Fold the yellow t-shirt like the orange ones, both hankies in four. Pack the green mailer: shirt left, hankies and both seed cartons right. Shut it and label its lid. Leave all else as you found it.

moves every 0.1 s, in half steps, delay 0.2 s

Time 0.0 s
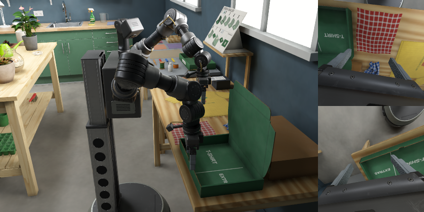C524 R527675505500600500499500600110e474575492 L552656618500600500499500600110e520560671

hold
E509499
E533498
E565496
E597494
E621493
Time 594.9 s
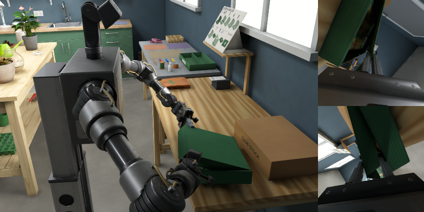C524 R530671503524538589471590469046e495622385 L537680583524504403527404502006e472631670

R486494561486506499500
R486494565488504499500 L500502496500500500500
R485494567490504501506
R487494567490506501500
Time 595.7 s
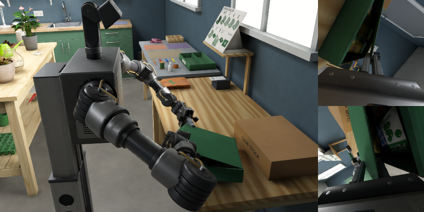C524 R523670527530556577468582453034e519626410 L538681585525505403526404502008e471631671

R500502502500500500506
R500504502498500500500
R498502502496500502506
hold
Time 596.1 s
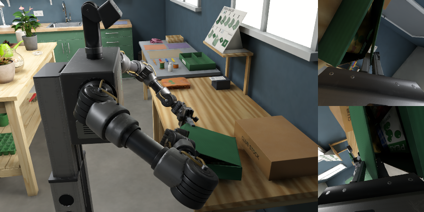C524 R523670527530554578468583455031e518628409 L538681585525504403526404503008e471631671

hold
hold
R500504500496498500508 L500500498502498500500
R502504498
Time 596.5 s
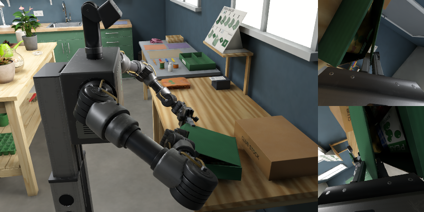C524 R523670527530554578468583455031e518628409 L538680586525504403526404503008e471631671

R504506496496496500500 L498502496502496500500
R506506494496494502500 L498502494502496500500
R509506491498494502500 L496500494504494500500
R511506491498494502500 L497498492504494500500
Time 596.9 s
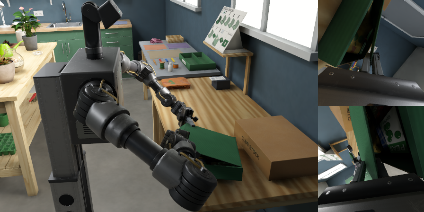C524 R524670527529554579469583454031e517627407 L538681585527504404526403503008e470631671

R513506489498492500500 L497498492504494500500
R513506489498492502500 L497498492504494502500
R515506489498492502500 L497498490504492502500
R517506487498490502500 L497498490504492502500
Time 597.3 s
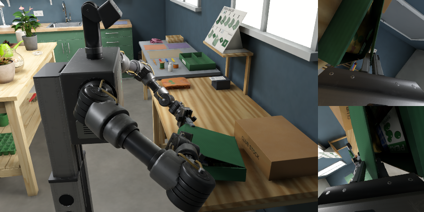C524 R526671524524552582471584454031e515626404 L537680584533507406526404502008e469631672

R519506487498490502500 L497498490504492502500
R521504489500490502500 L497496490506492502500
R521504489500490502500 L495496490506492502500
R521504489498492502500 L495496490504492502500
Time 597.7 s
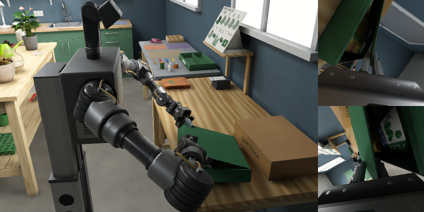C524 R530672522517550585473585455031e514623401 L537680582539510409528404502008e467630673

R521502489498492502500 L497496490504492502500
R523502491498492502500 L497496490504492502500
R520502493498492502500 L497496492504492502500
R518502493498494502500 L497496492502492504500
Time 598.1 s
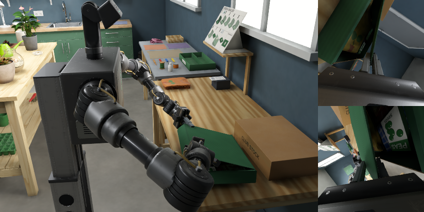C524 R534672519509549587475586455031e514621400 L536679580546513412529404502008e465629674

R512500497496496502500
hold
L498500500502502500500
hold
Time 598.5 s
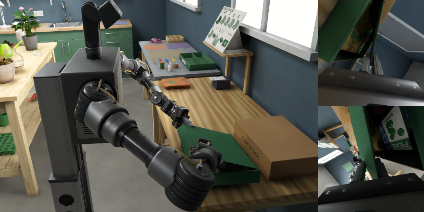C524 R537672518505548588476586455031e515620400 L536678579550514414531405502008e464629674

R502504500
hold
R506504498496500500500 L498500496502500500500
R512504497498498502500 L498498494504496502500
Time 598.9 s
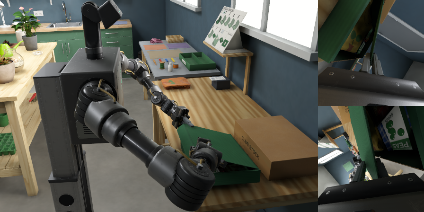C524 R537672518505548588476586455031e515620400 L536678579550514414531405502008e464629674

R516506493498496502500 L497496492504496504500
R516508493500494502500 L497496490506496504500
R515510491500496502500 L499498490506496504500
R513510493500498502500 L499498490506498502500
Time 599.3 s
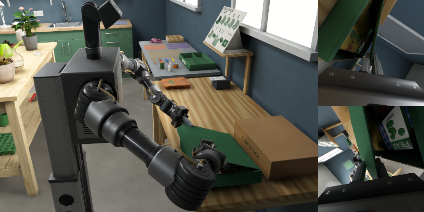C524 R539673517500545589476586456031e515620400 L536677578553518417533405501008e463629675

R511512493500500502500 L501498490506500502500
R507512492500500502500 L501498490508500505500
R505514492500500502500 L501498490
R502514494500502502500 L501500492506502502500
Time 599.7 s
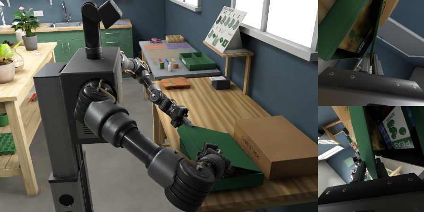C524 R541675515497542591475588459031e514622400 L536677576554522419535406498008e464628675

R502512494500502502500 L501500492506502502500
R502510496500502502500 L500498494506502502500
R502510496 L500500494
R502506498498502500500 L500500496504502500500
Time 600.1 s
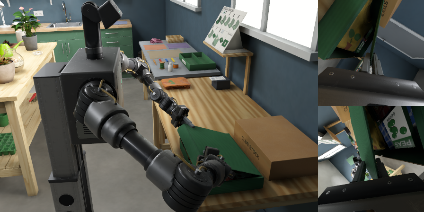C524 R542677514496538592473589462031e513624400 L537676575554526420537407494008e465627675

R502504500
R502502500
hold
hold
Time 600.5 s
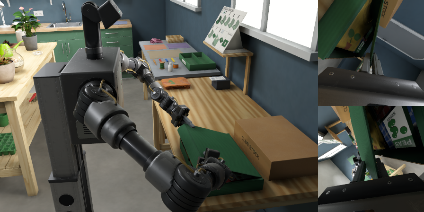C524 R542678514496537593473589463031e512625400 L537676575554527420537407493008e465627675

R502502500496502500510 L498500500500500500512
R502502498496502500521 L498500500500500500528
L500500502
R500500496496500498526 L502500504500502500527
R500500496 L500500506
R500500494498500500514e502490498 L499500508500500500521
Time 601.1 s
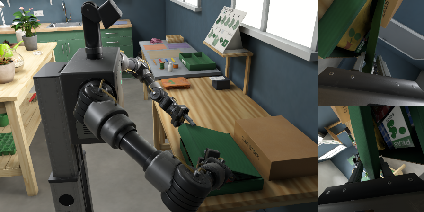C524 R542678513497538592472588462059e512624400 L536677575554527420537407493043e465627675

R501500492 L497500508
R501500490500500500514 L497500510500500500521
R501502488 L497500510
R503500488500500500513 L499500512502500500521
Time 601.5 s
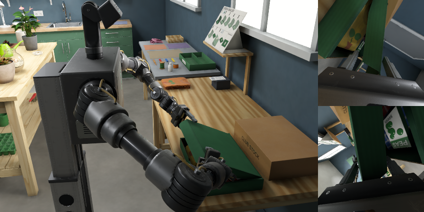C524 R542678512497539592473588462086e512623399 L536677576553527420537407493078e464626675

R503500488 L499500512
R501498490 L499498512500500500500
R501500492
L498500502
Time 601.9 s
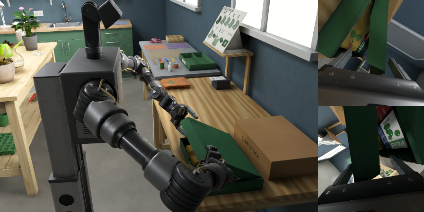C524 R543678509497539592473588462106e511622398 L536677579553528420537407492106e463625676

hold
R500500500
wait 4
R500498502
hold
hold
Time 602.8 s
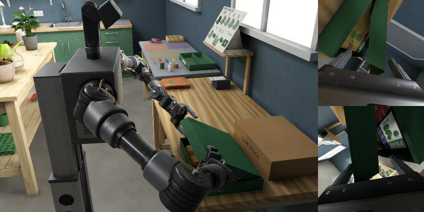C524 R543678509497539592473588462106e511622398 L536677579553528420537407492106e463625676

hold
R500498496 L500498504
R501496490500500500503 L500496506
R501492484 L499492510
R501488480500500500504 L497490514500500500504
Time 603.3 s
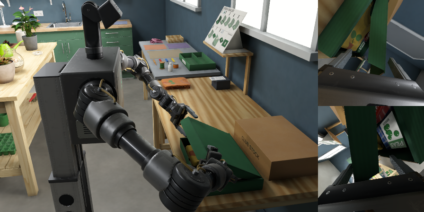C524 R543678508497539592473588462106e511622397 L536676580553528420537407492106e462624677

R504488476 L497490518
R504488470 L497492520
R504492466 L497494520
R504496464 L497496520
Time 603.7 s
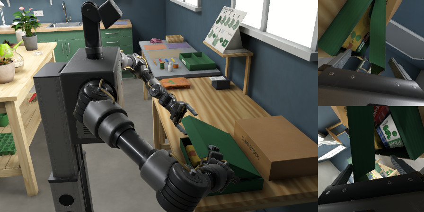C524 R544675503497539592473588462110e509619394 L535674583553528420537407492110e460622678

R506500464 L497496518
R506498464 L497498518
R504498464 L499498518
R504498464 L497498518
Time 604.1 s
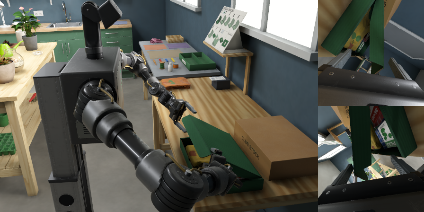C524 R545675496497539592472588462110e506617390 L534674587553528420537407492110e458619679

R504500466 L497498518
R504500466 L497498518
R504498464 L497498518
R506498464 L497498518
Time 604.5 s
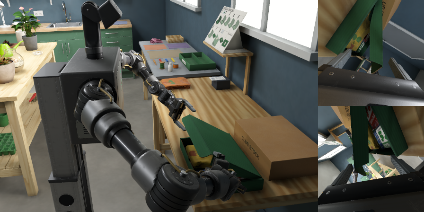C524 R545674490497539592473588462110e503616388 L534673591553528420537407492110e457618680

R504498470 L497498516
R504498476 L497498514
R503500482 L499498510
R503500486 L499498508
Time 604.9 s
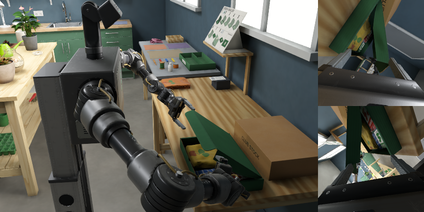C524 R546674482497539592473588462110e500614385 L533673594553528420537407492110e454616681

hold
hold
hold
R502488500498504502496e500486496 L510496505506502500500
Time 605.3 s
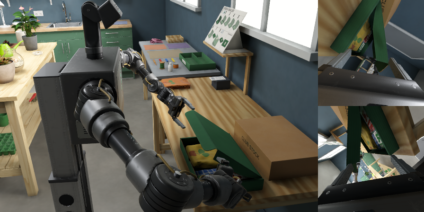C524 R547674481497539592472588462110e500614385 L533673596553528420537407492110e454615681

R502476498496510506487 L521490511512506501496
R504462498491518507500 L535480518518508501500
R504452498489524509478 L545476521524510502493
R506446500489524511500 L549474521526512502500e536470498
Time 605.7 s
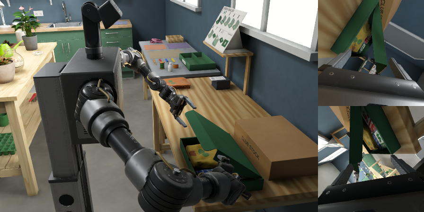C524 R548670480502542591467586461110e498610383 L537671598550534421537408484106e455613681

R506446502489526513469 L551474519528514502496e542474495
R507448509489526513500 L553476514528514502500e553480489
R505452514489526513475 L556480508530512502496
R503456522489526511500 L558482498530512500500
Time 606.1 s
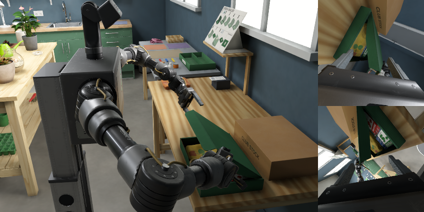C524 R549659481514550586452579462084e494604379 L548666601543549424535414464099e464608680

R502462530489524511494 L557486488530514500497
R502468536489522509500 L556490478528514502500
R501472542491520509495 L554494472526512502496
R501476542491520509500 L552496469526510502500
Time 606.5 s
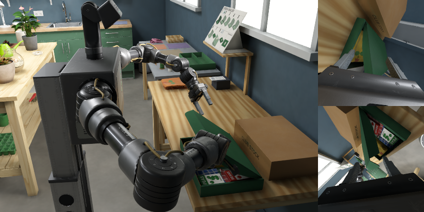C524 R549651486523557579441573465068e496601380 L558663600537563431532422446092e475606677

R499478544489520511494 L550496469526510502496
R499478546489520511500 L550496467528512500500
R497480546491520509494 L550500465528512500496
R497484546491522509500e562456560 L549502463526512502500
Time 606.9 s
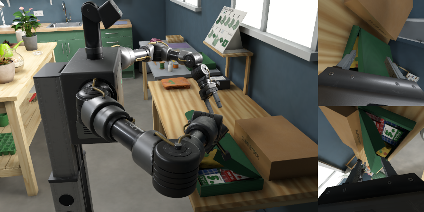C524 R549646496530565570430565470057e508596389 L570662593530576443527435428084e496601665

R495488548489522509500e565454571 L545506463526512502500
R494490554491516507500e563460576 L541506461522510499500
R492492560494512506496e557464578 L537508460518508499496
R488500561496510506500e553466584 L531514460516506501500
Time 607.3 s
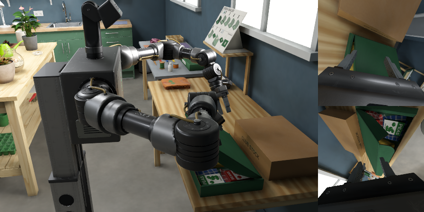C524 R549643506535571561422559477051e521588402 L580662585525585454520449416080e511595651

R488498561496510504500e548468585 L533510460514506499500
R488504561496508504500e544476589 L529516458514506499500
R488506561496508504496e540478593 L527516456514504501497
R486508561496508506500e534476594 L525518456514504501500
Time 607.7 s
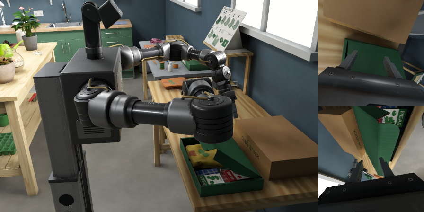C524 R546643519537574556419555481047e531582420 L586666577523590462516458411076e520594637

R486510561496508506500e528474596 L523520455514506501500
R486510561496510504500e524478596 L523520457514506499500
R486508561496510504497e520484596 L523520455514506499497
R486512553496508504500e512486585 L523524455512506499500
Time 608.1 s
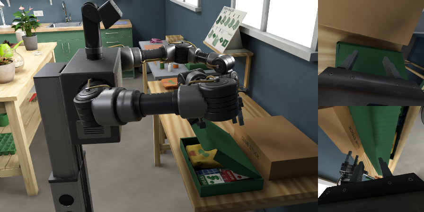C524 R544645532538577552416552484043e537577439 L591670568521593471513468406073e527594622

R491514544498506502500 L521530455510504501500
R494518526 L519536455506502500500
R497518512 L517540457
R498516502 L512538467
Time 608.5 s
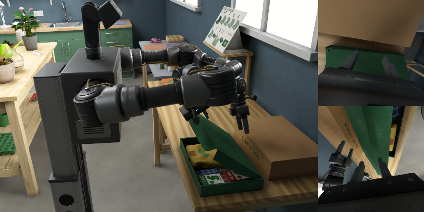C524 R542648541539578549415550487040e539576453 L596676558520595476510474404070e532596606

R498512500500500500500 L510528477
L505514488
hold
R500500500
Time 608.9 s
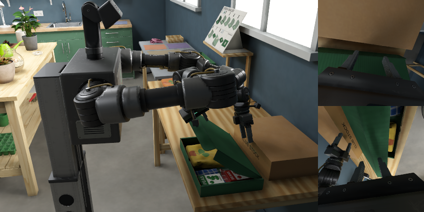C524 R542651541539578549414550487040e540578454 L598682553520595477510474404070e532600599

hold
hold
R498506500 L500504498
R496512500 L500510494
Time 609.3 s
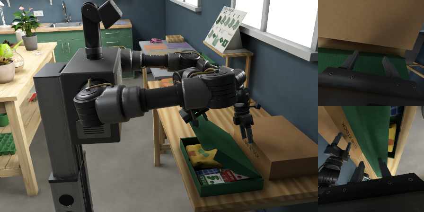C524 R542651541539578549414550487040e540578454 L598682553520595477510474404070e532600599

R494518500 L501518490
R494524500 L503522488
R492528499 L503524490
R492526497 L505522490
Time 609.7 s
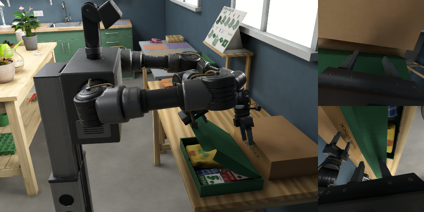C524 R541653541539578549414550487040e540580454 L598684552520595476510474404070e532601597

R492526497 L503520492
R490526497 L503520492
R490528497 L502518494
R488526499 L503518492
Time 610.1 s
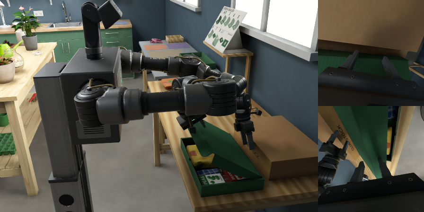C524 R539659541539578549414550487040e541585455 L599689550520595477510474404070e532604593

R490526499 L502518494
R488526499 L500518496
R488526497 L500518498
R488526497 L502518496
